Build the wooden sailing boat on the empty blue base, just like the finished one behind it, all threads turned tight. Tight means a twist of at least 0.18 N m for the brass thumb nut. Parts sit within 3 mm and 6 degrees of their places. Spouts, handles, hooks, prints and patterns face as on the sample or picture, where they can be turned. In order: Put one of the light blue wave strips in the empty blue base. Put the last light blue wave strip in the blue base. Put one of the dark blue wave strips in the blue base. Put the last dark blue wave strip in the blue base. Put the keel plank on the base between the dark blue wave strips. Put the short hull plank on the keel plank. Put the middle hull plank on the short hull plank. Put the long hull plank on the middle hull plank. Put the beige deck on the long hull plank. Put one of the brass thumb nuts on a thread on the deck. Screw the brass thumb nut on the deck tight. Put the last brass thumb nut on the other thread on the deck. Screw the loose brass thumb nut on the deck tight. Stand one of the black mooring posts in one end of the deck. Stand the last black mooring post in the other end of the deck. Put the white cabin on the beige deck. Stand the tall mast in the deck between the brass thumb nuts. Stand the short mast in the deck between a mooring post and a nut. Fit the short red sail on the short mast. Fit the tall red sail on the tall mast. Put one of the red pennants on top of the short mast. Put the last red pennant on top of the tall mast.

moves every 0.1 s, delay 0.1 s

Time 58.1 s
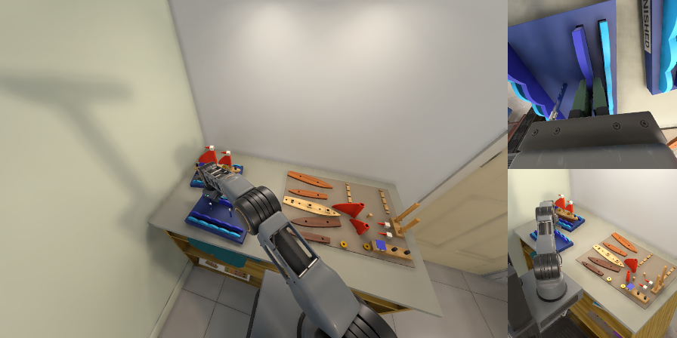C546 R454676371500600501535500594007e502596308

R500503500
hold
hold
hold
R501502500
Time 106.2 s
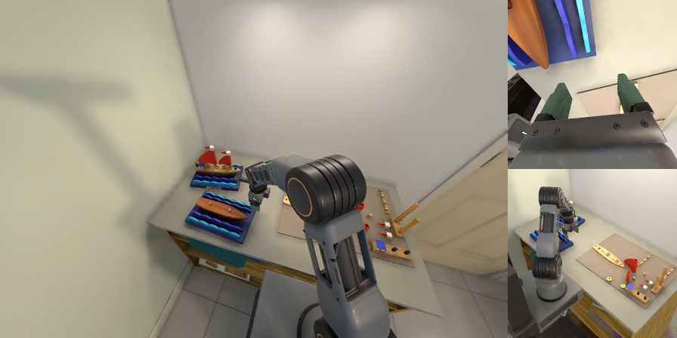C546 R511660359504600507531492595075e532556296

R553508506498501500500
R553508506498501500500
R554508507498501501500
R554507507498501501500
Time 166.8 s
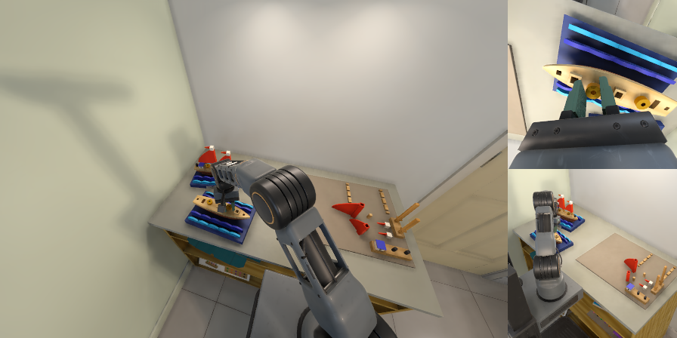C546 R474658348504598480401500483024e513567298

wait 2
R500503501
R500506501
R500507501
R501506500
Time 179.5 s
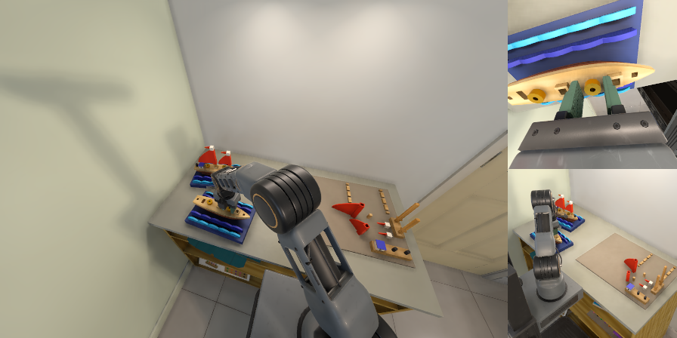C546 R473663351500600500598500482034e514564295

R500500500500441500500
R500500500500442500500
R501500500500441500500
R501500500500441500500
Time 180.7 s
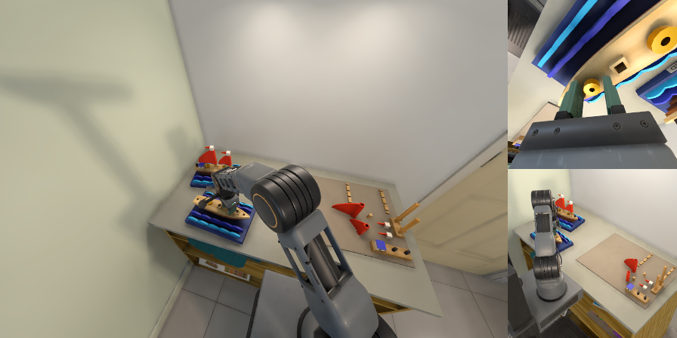C546 R473663351500600500422500562034e514564295

R500500499500441500500
R500500500500441500500
R500500500500442500466
R501500500500459500500
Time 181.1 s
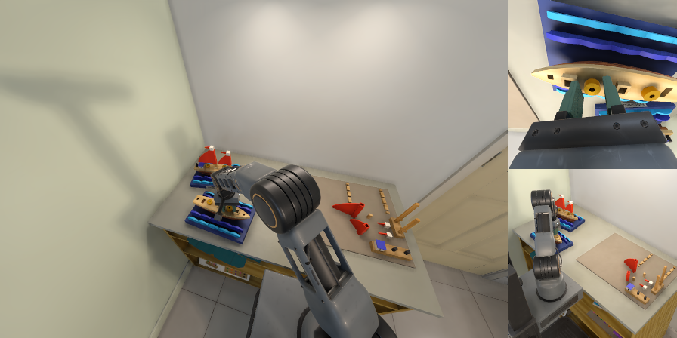C546 R473663351500600500402500479034e514564295

R501500500500482500500
hold
hold
hold
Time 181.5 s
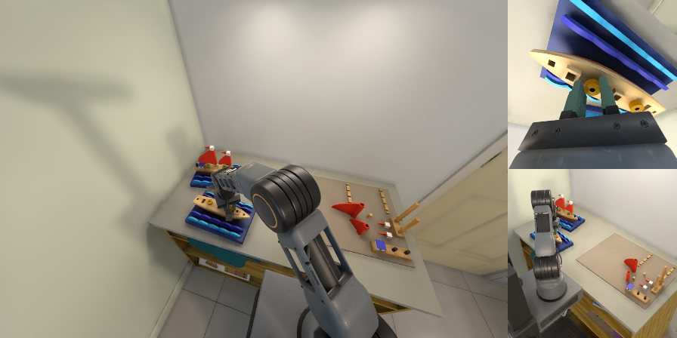C546 R473663351500600500407500464024e514564295

hold
R500500500500518500500
R500500500500542500500
R500500500500555500500
R500500500500558500500
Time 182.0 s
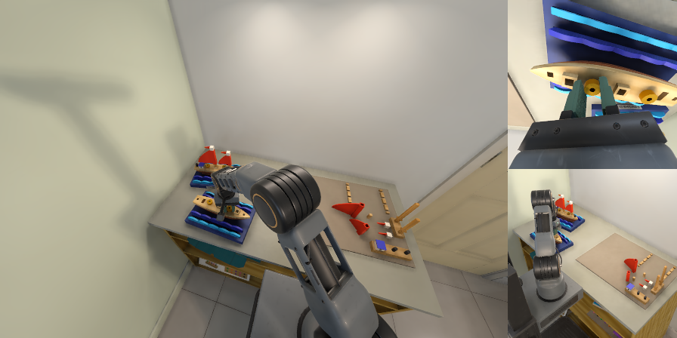C546 R473663351500600500401500514024e514564295

R500500500500559500500
R500500500500559500500
R500500500500559500500
R500500500500559500500
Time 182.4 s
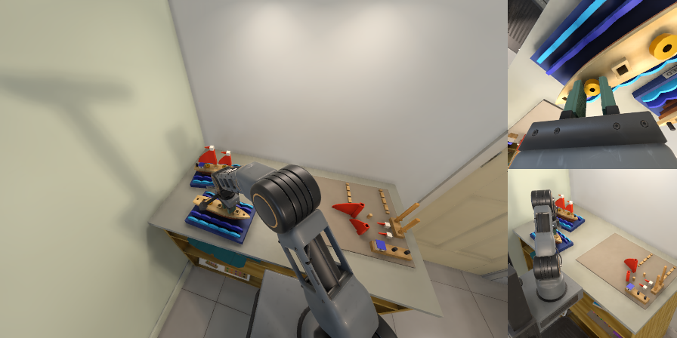C546 R473663351500600500448500586024e514564295

R500500500500559500500
R500500500500558499500
R500500500500559499500
R501499500500559500500
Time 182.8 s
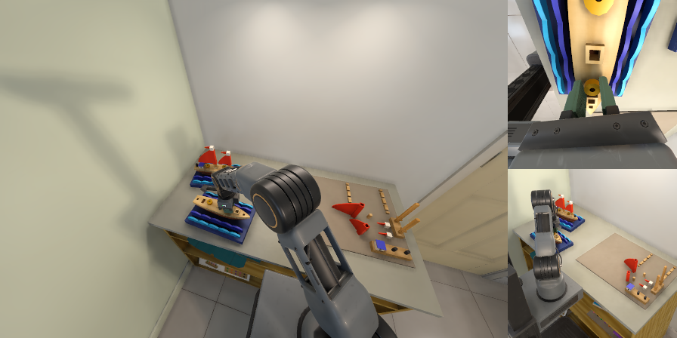C546 R473663351500600500533500594024e514564295

R501499500500559500500
R500499500500559500500
R500499500500559500500
R500499500500559500500
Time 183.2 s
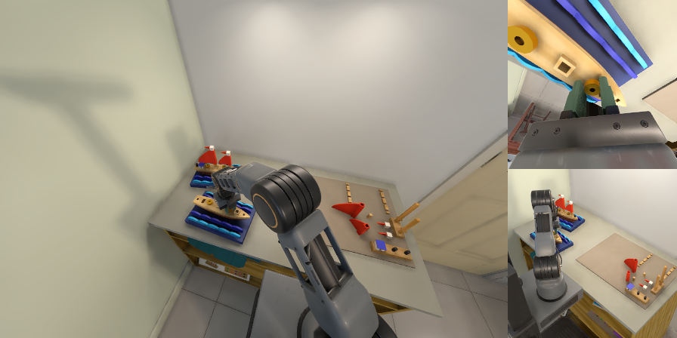C546 R473663351500600500594500534024e514564295

R500499500500559500500
R500499500500559500500
R500499500500559500500
R500499500500559500500
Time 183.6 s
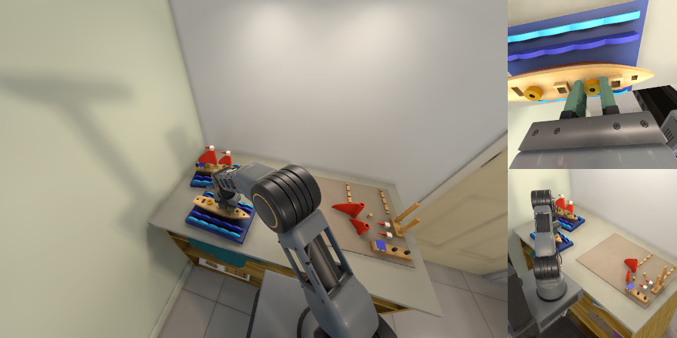C546 R473663351500600500585500448024e514564295

R500499500500558500500
R500499500500558500500
R500499500500559500500
R500499500500559500500
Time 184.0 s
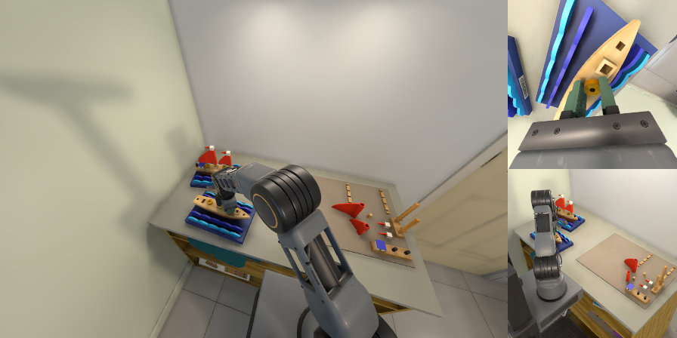C546 R473663351500600500514500401024e514564295

R500499500500559500500
R500499500500558500500
R500499500500541500500
R500499500500518500500
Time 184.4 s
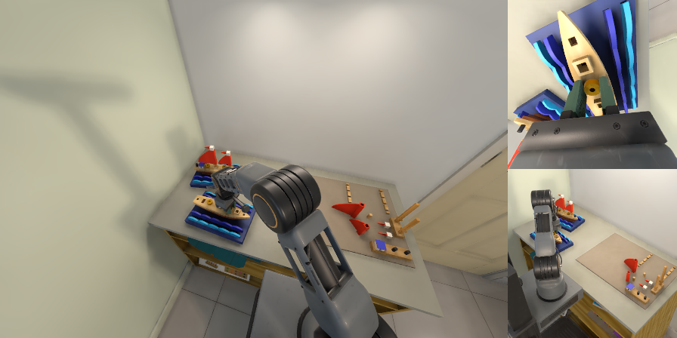C546 R473663351500600500441500420024e514564295

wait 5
R500498500
hold
hold
R500498500500500500510
hold
hold
hold
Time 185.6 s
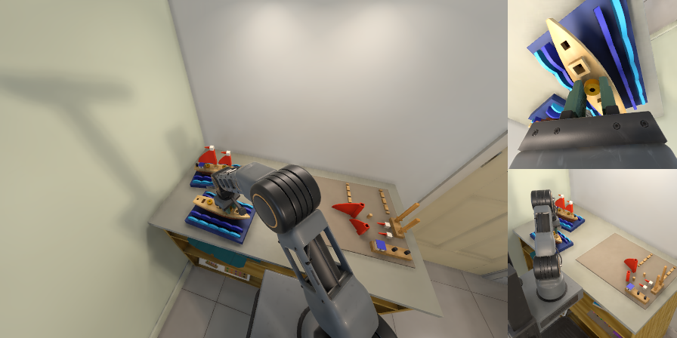C546 R473663351500600500438500422024e514564295

hold
hold
R501500500499493500500
R501500500500471500500
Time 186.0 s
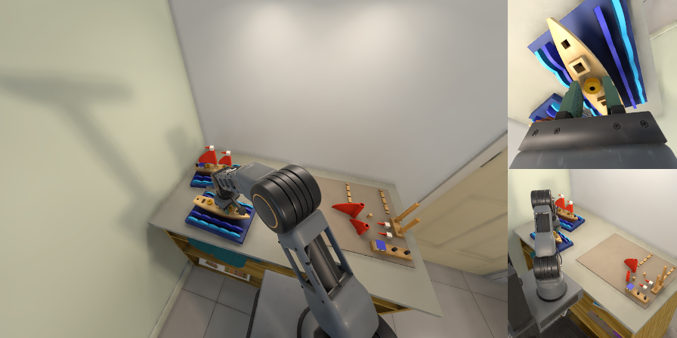C546 R473662351500600500439500421034e514564295

R500500500500451500500
R500500499500442500500
R500500500500441500500
R500500500500441500500
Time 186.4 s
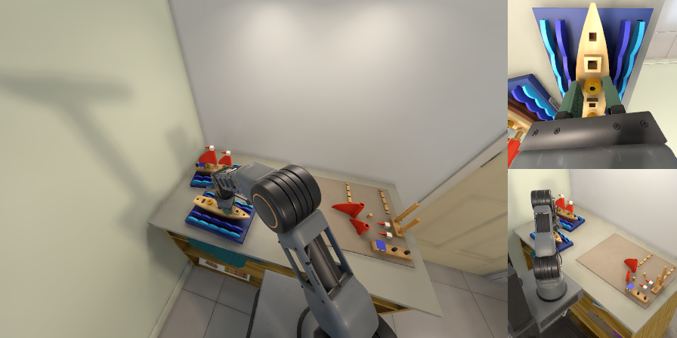C546 R473662351500600500506500400034e514563295

R500500500500441500500
R500500500500441500500
R500500500500441500500
R500500500500441500500
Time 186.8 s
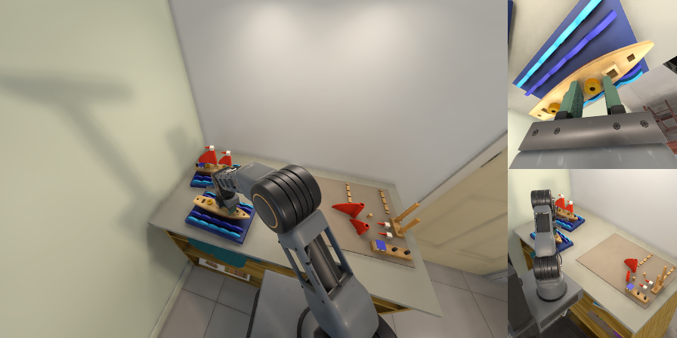C546 R473662351500600500574500433034e514563295

R500500500500441500500
R500500500500441500500
R501500500500441500500
R501500500500442500500
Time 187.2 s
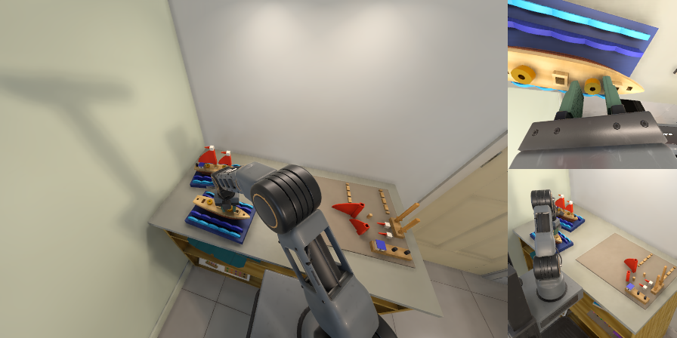C546 R473662351500600500596500526034e514563295

R500499500500442500500
R500499500500441500500
R500500500500440500500
R500500500500441500500
